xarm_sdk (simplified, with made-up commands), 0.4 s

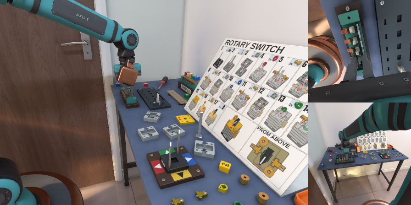R 523 273 832, 0 0 -100, 99 12 0, 15. Camera 487 -517 1119, 17 90 -40, 98 -19 0
arm.set_servo_cartesian([523.0, 273.0, 831.7, 179.9, 0.2, 96.9])
arm.set_gripper_position(112)

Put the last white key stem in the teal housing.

arm.set_servo_cartesian([554.9, 256.6, 860.3, 179.8, 0.2, 97.0])
